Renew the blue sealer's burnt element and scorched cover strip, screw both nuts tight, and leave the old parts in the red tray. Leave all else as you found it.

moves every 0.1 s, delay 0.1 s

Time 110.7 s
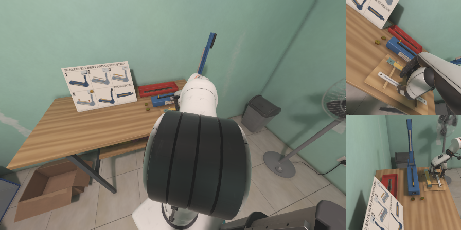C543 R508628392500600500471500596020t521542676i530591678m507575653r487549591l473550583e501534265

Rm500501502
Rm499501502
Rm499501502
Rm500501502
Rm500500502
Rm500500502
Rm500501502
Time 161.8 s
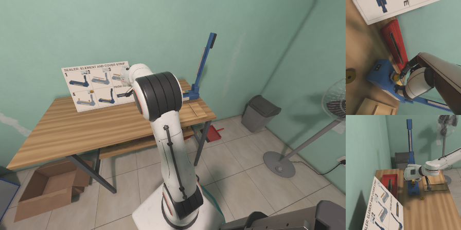C544 R474620437570571510486500599007t531538677i531586676m508547617r488544613l475546601e485543310

R490497493
R490498494t502504500
R489499496t503506500
R488499498t504509499i500501501
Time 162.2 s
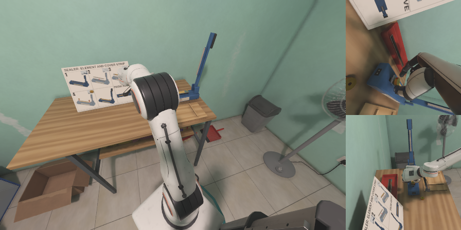C543 R471620435570571510485500599013t529535678i530593677m508547617r488544613l475546601e484543309

R489499501t505512497
R490499504t506515495
R491499506t505518494
R493499504t504518494
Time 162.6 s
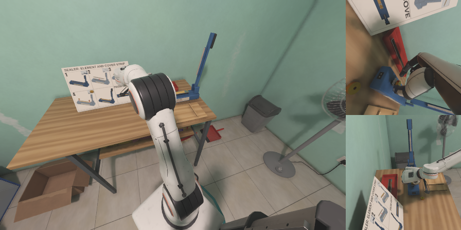C543 R466620436570571510485500599011t535538676i530594678m508547617r488544613l475546601e481544311

R501499486t503516496
R506498469t503516497
R508497476t502508500
R508498494t496492503
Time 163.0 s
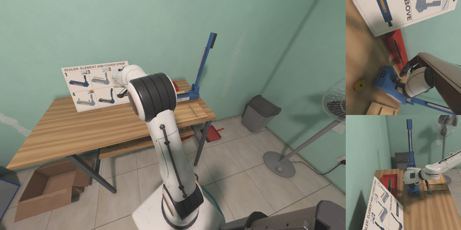C543 R466619428570571511485499599000t537553673i530596679m508547617r488544613l475546601e485541305

R508500504t494487503i498494498
R509500504t495488502i498490497
R510500503i498488496
R512499501i498487497
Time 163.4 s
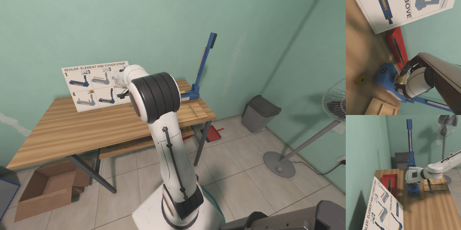C544 R469619430570571511484500599010t531540677i530595678m508547617r488544613l475546601e485541305

R513499499i499487497
R511499498i500486497
R504500502
R498500506i502490498
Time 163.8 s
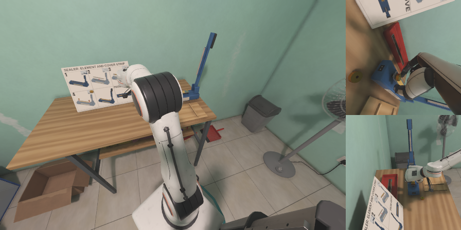C544 R473619431570571511485500599009t531539677i529590677m508547617r488544613l475546601e486541305

R496500505i503495500
Ri503503501
Ri502512502
Ri499515502
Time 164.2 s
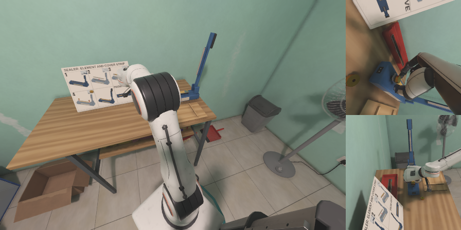C544 R471620433570571510485500599008t531539677i532588678m508547617r488544613l475546601e485541307

R502499501i498508501
R507499509i498498499
R511499515i499495499
R505500509i500496499
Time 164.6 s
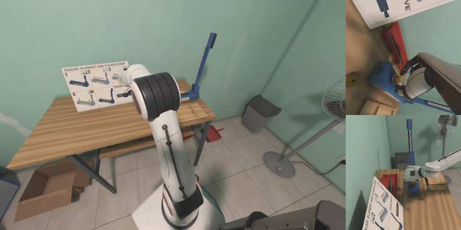C543 R473619436570571510485500599013t531538677i530596678m508547617r488544613l475546601e485542309

R495500498i500498500
R490498493t500502500
R489498493t503504500
R489499496t505506500
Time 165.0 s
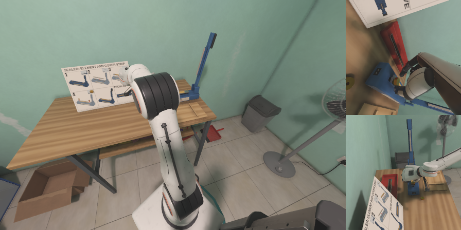C543 R472620435570571510485500599013t529536677i530594678m508547617r488544613l475546601e484542309

R488499498t506509499
R488499501t507512497
R489499504t505515495
R491499506t505518494
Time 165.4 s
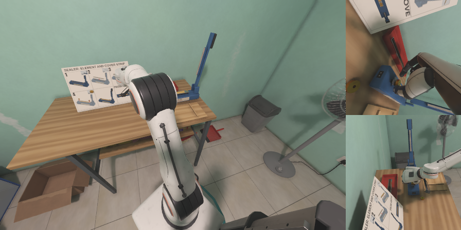C543 R467620435570571510485500599014t533535678i530593678m508547617r488544613l475546601e482544310

R493499504t504520493
R501499486t503518494
R506498469t503518495
R508498476t502509499
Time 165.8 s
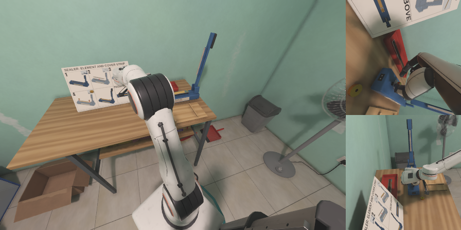C544 R466620432570571510485500599000t537551672i530593678m508547617r488544613l475546601e484541306

R507499494t495490505
R508500504t494486505i499494499
R510500505t495488503i498491498
R512500503t498493501i498490498
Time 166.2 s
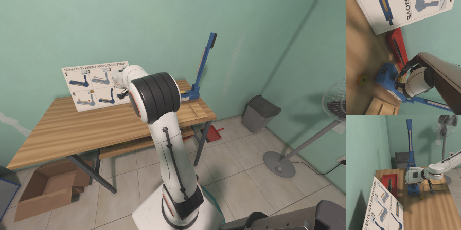C544 R468619429570571511484500599008t532542677i530595678m508547617r488544613l475546601e485541305

R513500501i497489497
R512500499i498487497
R512500497i499486496
R512500495i501487497
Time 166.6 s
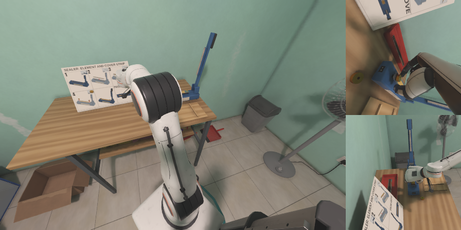C544 R472619430570571511485500599010t531539677i528592678m508547617r488544613l475546601e486540304

R510501496i503489497
R504501512i504495499
R499501526i505503501
R494501518i503512503
